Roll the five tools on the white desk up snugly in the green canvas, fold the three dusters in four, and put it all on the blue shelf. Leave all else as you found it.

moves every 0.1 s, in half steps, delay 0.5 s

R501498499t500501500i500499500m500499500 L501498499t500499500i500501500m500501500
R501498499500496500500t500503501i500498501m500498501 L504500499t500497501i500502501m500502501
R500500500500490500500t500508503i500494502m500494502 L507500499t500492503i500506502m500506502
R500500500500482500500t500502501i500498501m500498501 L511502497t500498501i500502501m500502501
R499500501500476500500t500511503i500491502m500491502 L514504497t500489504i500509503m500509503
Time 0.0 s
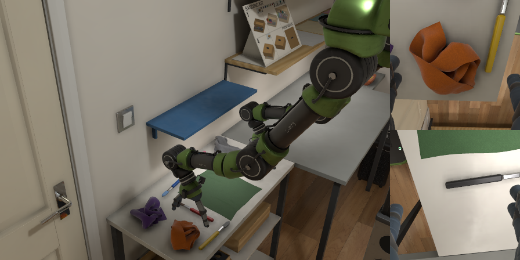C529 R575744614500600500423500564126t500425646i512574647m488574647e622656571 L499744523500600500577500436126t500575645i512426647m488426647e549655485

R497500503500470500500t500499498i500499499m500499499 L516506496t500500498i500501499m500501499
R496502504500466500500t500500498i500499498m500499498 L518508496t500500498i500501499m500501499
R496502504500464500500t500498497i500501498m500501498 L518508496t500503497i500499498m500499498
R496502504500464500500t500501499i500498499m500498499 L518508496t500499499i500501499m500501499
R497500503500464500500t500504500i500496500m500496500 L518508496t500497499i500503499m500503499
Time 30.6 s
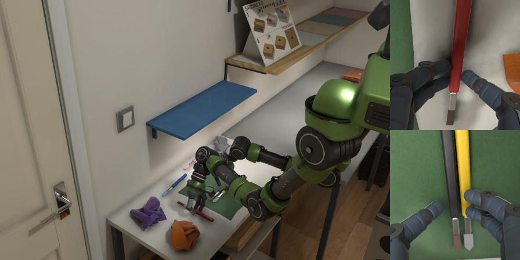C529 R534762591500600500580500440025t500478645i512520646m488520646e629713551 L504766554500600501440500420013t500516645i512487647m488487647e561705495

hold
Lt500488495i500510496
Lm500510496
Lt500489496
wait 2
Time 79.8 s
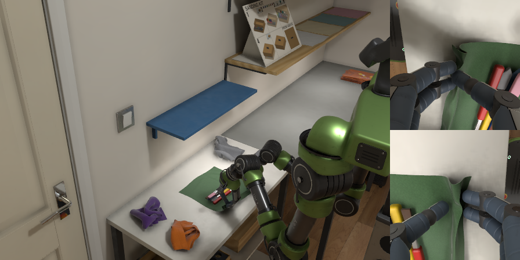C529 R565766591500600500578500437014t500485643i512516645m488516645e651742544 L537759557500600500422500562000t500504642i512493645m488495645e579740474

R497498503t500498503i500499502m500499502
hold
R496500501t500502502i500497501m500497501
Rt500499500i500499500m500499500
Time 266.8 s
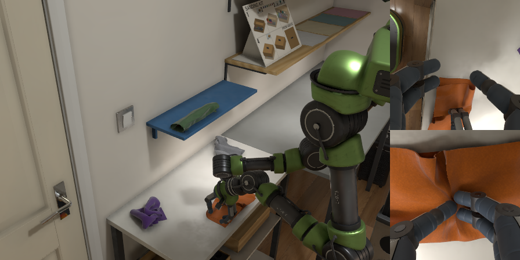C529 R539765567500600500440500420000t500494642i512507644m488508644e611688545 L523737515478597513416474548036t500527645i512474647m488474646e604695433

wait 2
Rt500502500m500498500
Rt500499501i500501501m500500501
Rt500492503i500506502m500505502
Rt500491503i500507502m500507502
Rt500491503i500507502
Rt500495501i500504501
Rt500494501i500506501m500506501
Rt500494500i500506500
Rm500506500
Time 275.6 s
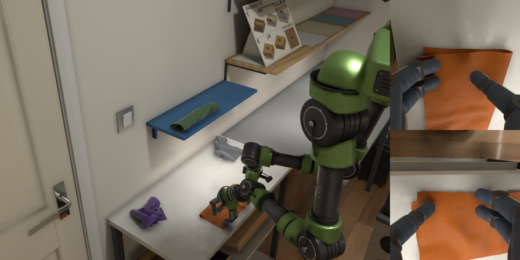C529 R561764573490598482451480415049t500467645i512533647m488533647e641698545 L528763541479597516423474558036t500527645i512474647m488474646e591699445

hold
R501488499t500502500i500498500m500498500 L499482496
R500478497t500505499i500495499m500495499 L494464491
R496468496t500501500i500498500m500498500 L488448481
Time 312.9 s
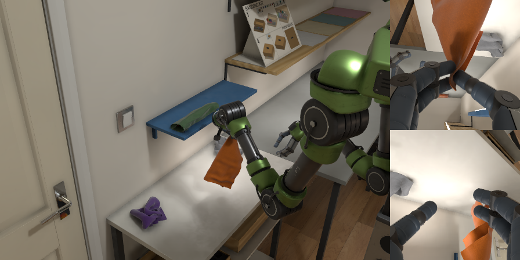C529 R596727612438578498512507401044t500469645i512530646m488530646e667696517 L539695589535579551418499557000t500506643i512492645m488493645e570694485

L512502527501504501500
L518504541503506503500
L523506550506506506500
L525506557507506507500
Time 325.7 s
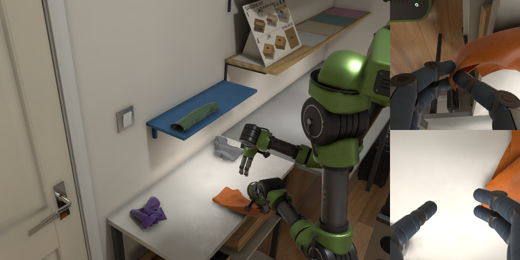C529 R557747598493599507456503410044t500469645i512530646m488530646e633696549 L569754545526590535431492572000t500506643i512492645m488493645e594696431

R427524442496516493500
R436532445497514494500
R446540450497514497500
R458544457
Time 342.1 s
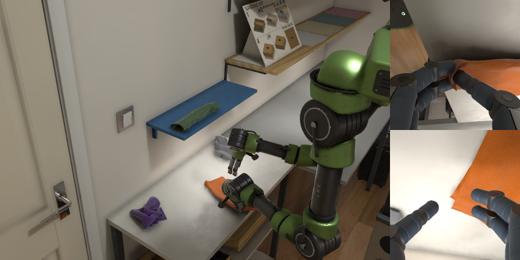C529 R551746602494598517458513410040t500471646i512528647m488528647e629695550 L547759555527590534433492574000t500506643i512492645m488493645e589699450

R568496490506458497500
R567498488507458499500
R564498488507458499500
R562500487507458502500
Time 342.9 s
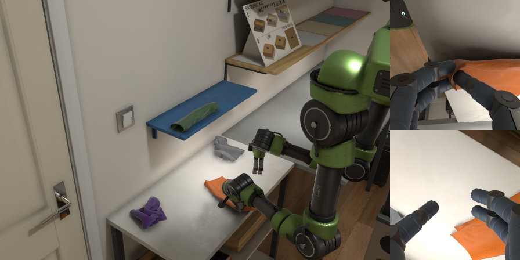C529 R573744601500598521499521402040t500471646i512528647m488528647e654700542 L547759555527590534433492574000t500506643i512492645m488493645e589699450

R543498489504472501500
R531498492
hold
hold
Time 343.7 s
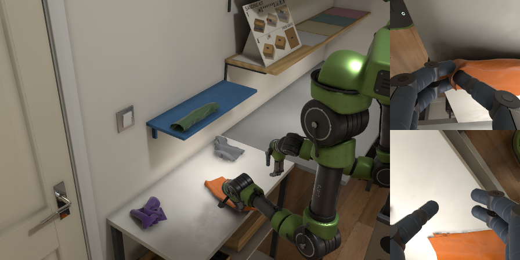C529 R587744598491597524532526409040t500471646i512528647m488528647e676697531 L547759555527590534433492574000t500506643i512492645m488493645e589700450

hold
R501500496
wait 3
R486504488500498503500
R471508478497496506500
R454514470497492511500
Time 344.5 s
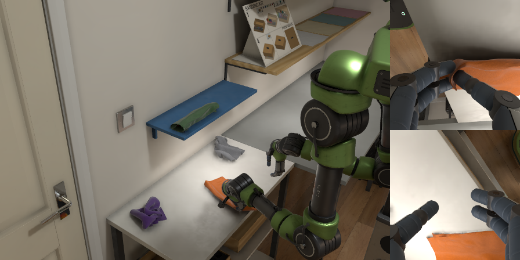C529 R588744598491597524532526409040t500471646i512528647m488528647e676697531 L547759555527590534433492574000t500506643i512492645m488493645e589700450

R444516462496490515500
R438520457493490518500
R433522454491490520500
R431524452493490521500
R430524451493488521500
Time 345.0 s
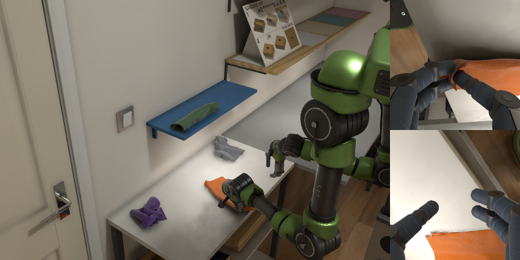C529 R585745596489597523533526409040t500471646i512528647m488528647e676697532 L547759555527590534433492574000t500506643i512492645m488493645e589700450

R430526451493488521500
R434528452494488520500
R441532451494492514500
R448536452
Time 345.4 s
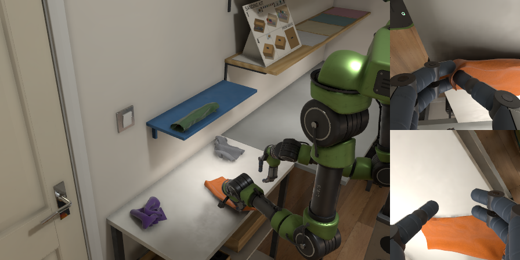C529 R575749590479596519535526410040t500471646i512528647m488528647e674698535 L547759555527590534433492574000t500506643i512492645m488493645e589700450

R458538457
R467536463
R479524476
hold
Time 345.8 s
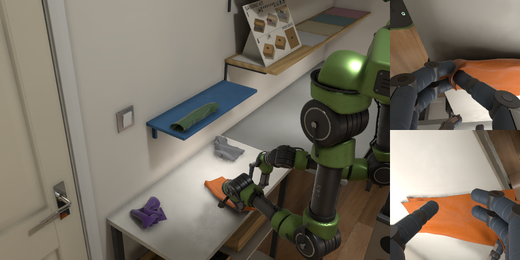C529 R564753583468594515538527412040t500471646i512528647m488528647e671699537 L547759555527590534433492574000t500506643i512492645m488493645e589700450

R497504494
hold
hold
R501504499
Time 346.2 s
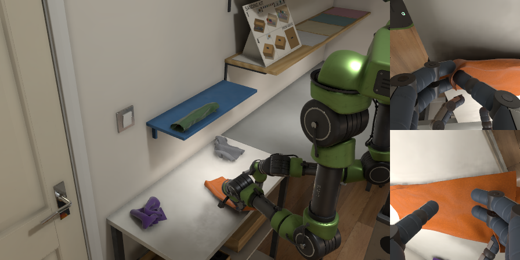C529 R557759576466593513539526412040t500471646i512528647m488528647e667699539 L547759555527590534433492574000t500506643i512492645m488493645e589700450

R501510499
R501514499
R501516499
hold
hold
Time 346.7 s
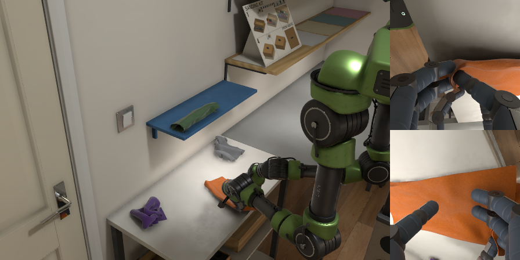C529 R556760575466593513539526412040t500471646i512528647m488528647e666699539 L547759555527590534433492574000t500506643i512492645m488493645e589700450

R501502499501500501500
hold
hold
hold
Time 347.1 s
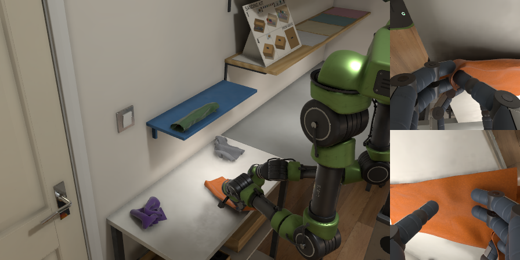C529 R556762575466593513539526412040t500471646i512528647m488528647e666699539 L547759555527590534433492574000t500506643i512492645m488493645e589700450

R500498497
R500498494
R500498489i500501500
R499498484
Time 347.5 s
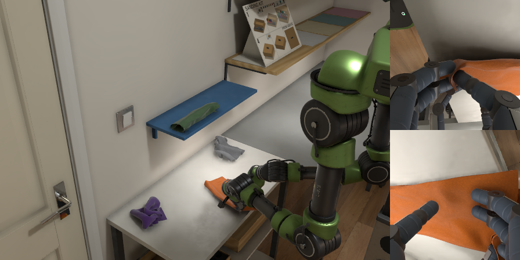C529 R556763575465593513539527412040t500471646i512528647m488528647e666699539 L547759555527590534433492574000t500506643i512492645m488493645e589700450

R499498482
R497498480
R497500480
R499500482
R499500482
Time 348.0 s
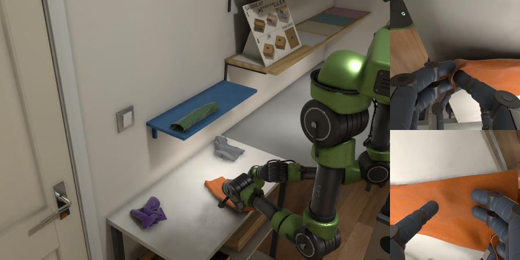C529 R556763574465593513539527412040t500471646i512528647m488528647e666699539 L547759555527590534433492574000t500506643i512492645m488493645e589700450

R499498482
R499498484
R499498487
hold
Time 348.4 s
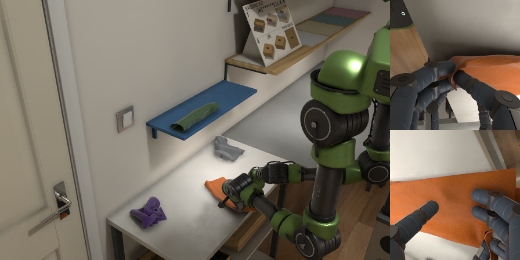C529 R556763571465593513538527412040t500471646i512528647m488528647e666699540 L547759555527590534433492574000t500506643i512492645m488493645e589700450

R500500494
hold
hold
hold
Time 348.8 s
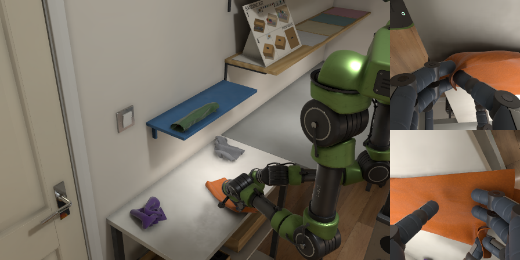C529 R555763569465593513539527412040t500471646i512528647m488528647e666699540 L547759555527590534433492574000t500506643i512492645m488493645e589700450

R508486500
R516474502
R525466500503500503500
R537468498507500507500m500501500
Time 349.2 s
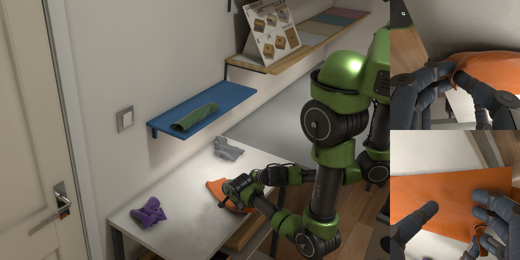C529 R555763568465593513539527412040t500471646i512528647m488528647e666699540 L547759555527590534433492574000t500506643i512492645m488493645e589700450

R550474491514500512500
R561480485520500514500t500499500i500501500
R568490481522500517500
R571498479524500519500m500501500
R570506474524498519500t500499500
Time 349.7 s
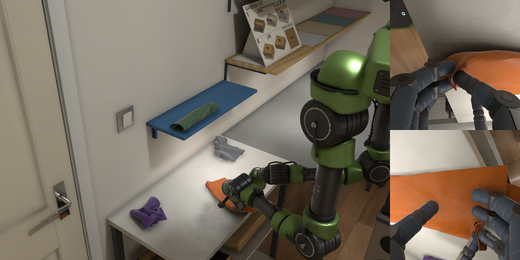C529 R557759568465593514538528412040t500471646i512528647m488528647e670699540 L547759555527590534433492574000t500506643i512492645m488493645e589700450

R567514469522498517500t500499500i500501500m500501500
R563520467521498516500
R556524468518498516500
R547524471515498513500
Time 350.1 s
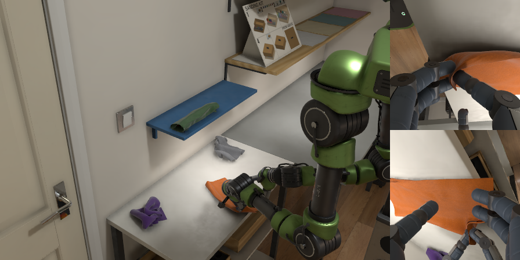C529 R566756566458588522536539415041t500470646i512529647m488529647e682696542 L547759555527590534433492574000t500506643i512492645m488493645e589700450

R539522474511498511500
R527516482
hold
R506502494501500501500
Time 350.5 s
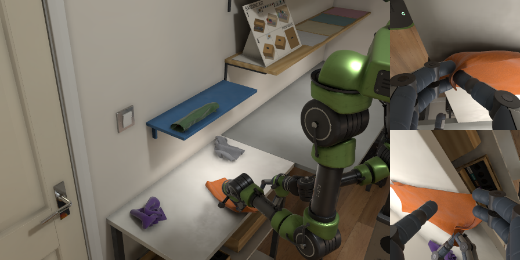C529 R576758562450580532532552421043t500469646i512529647m488529647e690693549 L547759555527590534433492574000t500506643i512492645m488493645e589700450

hold
hold
hold
R493504498503502497500t500499500i500501500m500501500
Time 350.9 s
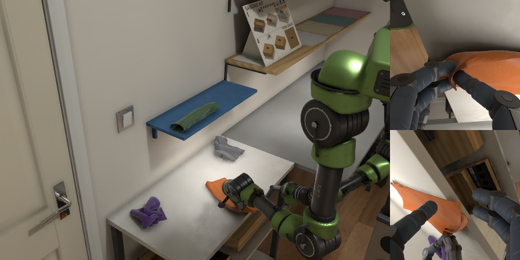C529 R582762559445575536530558424043t500469646i512530647m488529647e690693554 L547759555527590534433492574000t500506643i512492645m488493645e589700450

R484508498507502496500t500498500i500502500m500502500
R473514498511506492500
R465518498516506488500t500497500i500503500m500503500
R459522498519508485500t500498500i500502500
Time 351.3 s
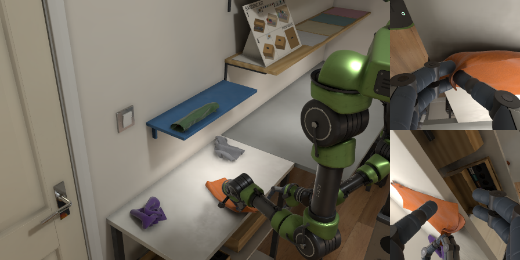C529 R582762558445575537529559424043t500469646i512530647m488529647e690693555 L547759555527590534433492574000t500506643i512492645m488493645e589700450

R456522498520508486500
R456518504517508489500
R456512509
R459506518
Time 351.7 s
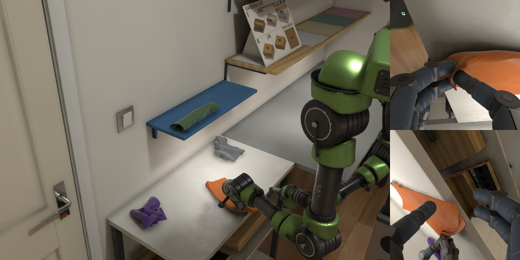C529 R579764559448575541530561427046t500468646i512531647m488531647e685695552 L547759555527590534433492574000t500506643i512492645m488493645e589700450

R461500521503502497500
R466492519
R471482517
R483476511
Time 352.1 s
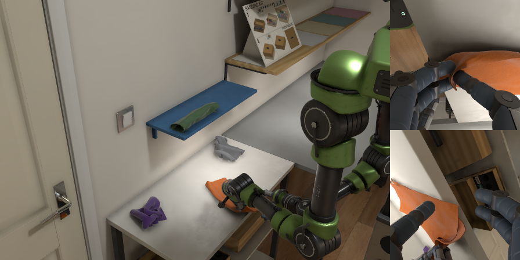C529 R572767559455574550531566431049t500466646i512532647m488533647e674698548 L547759555527590534433492574000t500506643i512492645m488493645e589700450

R490476507
R497482503
hold
hold
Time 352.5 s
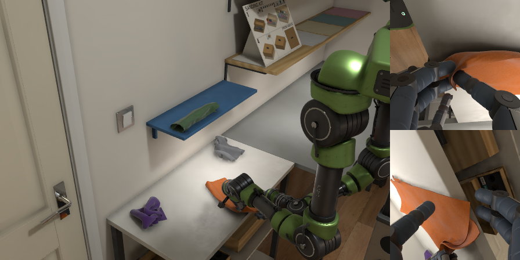C529 R566766562456574551531566432049t500466646i512532647m488533647e670699545 L547759555527590534433492574000t500506643i512492645m488493645e589700450

hold
hold
R501500496t500502500i500499500m500499500
R504502493t500505499i500496499m500496499
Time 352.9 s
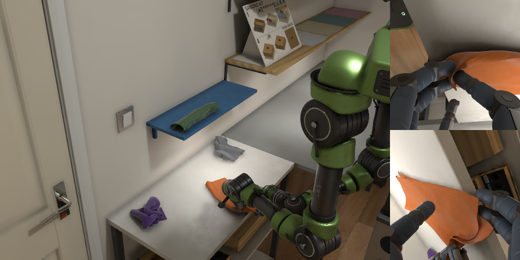C529 R565763563456574552531566432049t500466646i512532647m488533647e670699545 L547759555527590534433492574000t500506643i512492645m488493645e589700450

R504504490t500505500i500495500m500495500
R504504490t500508500i500491500m500491500
R504504490t500501500i500499500m500500501
R506504489t500505499i500497500m500497500
R507504490t500505500i500495500m500494500
R507504490t500510500i500489500m500488500
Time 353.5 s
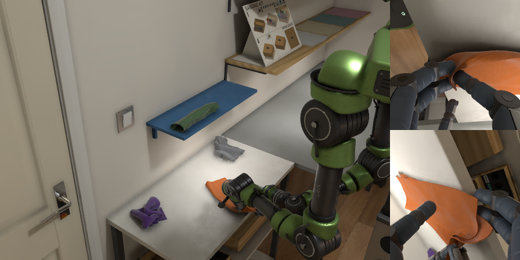C529 R565764563456574552531566432043t500470645i512530646m488530646e670699545 L547759555527590534433492574000t500506643i512492645m488493645e589700450

R506504492t500510501i500488500m500488500
R506504489t500504500i500495500m500495500
R506504489t500505500i500495500m500494500
R504504490t500505500i500495500m500495500
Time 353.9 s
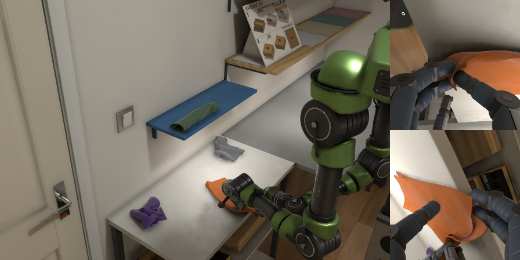C529 R566764561456574552531566432033t500475645i512526646m488526647e670699545 L547759555527590534433492574000t500506643i512492645m488493645e589700450

R504502493
Rt500505500i500495500m500494500
Rt500505500i500495500m500494500
Rt500505500i500495500m500494500
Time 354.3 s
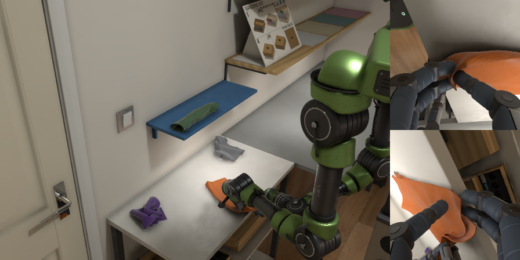C529 R567765560456574552531566432016t500483645i512516646m488516647e670699545 L547759555527590534433492574000t500506643i512492645m488493645e589700450

Rt500505500i500495500m500494500
Rt500505500i500495500m500494500
Rt500505500i500495500m500494500
Rt500506500i500495500m500494499
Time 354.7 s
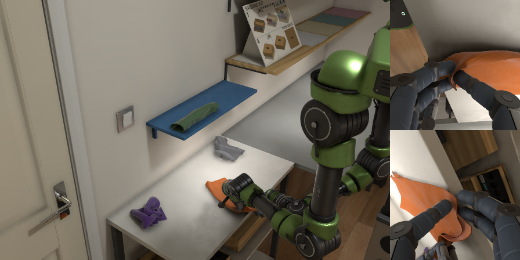C529 R567766559456574552531566432004t500489645i512510647m488510647e670699546 L547759555527590534433492574000t500506643i512492645m488493645e589700450

Rt500503499i500498499m500496498
Rt500508496i500494497m500491496
Rt500513494i500490496m500488495 Lt500500499i500500499m500500499
Rt500515493i500489495m500486494 Lt500512502i500490501m500490501
Lt500519502i500483501m500483501
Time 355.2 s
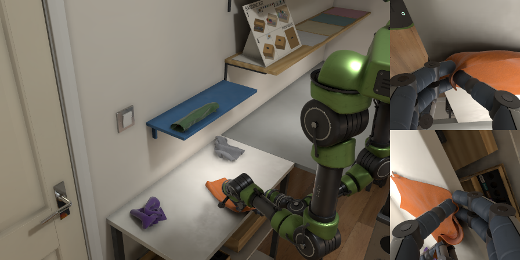C529 R567766559456574552531566432000t500493647i512505648m488505648e670699546 L547759555527590534433492574000t500506643i512492645m488493645e589700450

Lt500519502i500483501m500483501
hold
Li500495500
hold
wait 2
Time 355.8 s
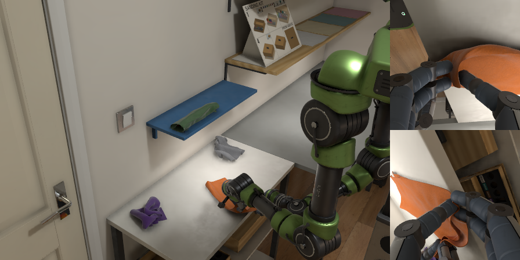C529 R567766559456574552531566432000t500495646i512504647m488504648e670699546 L547759555527590534433492574019t500518645i512482646m488483646e589700450

hold
hold
hold
hold
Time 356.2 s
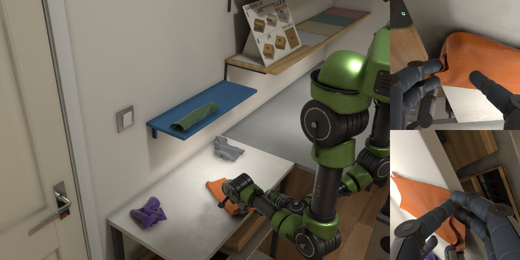C529 R567766559456574552531566432000t500495646i512504647m488504648e670699546 L547759555527590534433492574035t500527645i512475646m488474646e589700450

R501492499 L497484489501494499500t500501500i500498500m500499500
R501482501 L490470479503488497500t500504500i500496500m500496500
R500472503 L485456467503480497500
R498464507 L481450463504474496500t500504500i500496500m500496500
R494454508497500497500 L477448461506472494500
R490444513493500496500 L472448463507472493500t500502500i500498500m500498500
R486434517490502493500 L468450464510476493500
R481428521487502490500 L467454466511478492500i500499500m500498500
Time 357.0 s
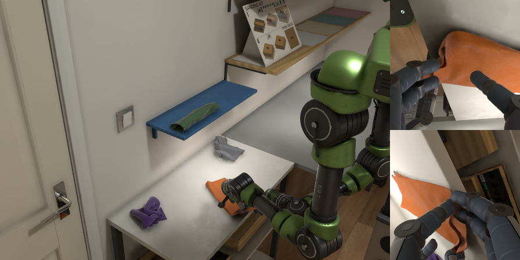C529 R567764559456574552531566432000t500495646i512504647m488504648e671699546 L545756552526590536430492571041t500529645i512472646m488472646e591699448

R477422525486502488500 L462456467511480492500t500501500i500499500
R476418526486502488500 L461458468510480490500t500501500i500499500
R474416528486502488500 L459458470510480490500i500499500
R473414526486502488500 L461458471510480490500t500501500i500499500
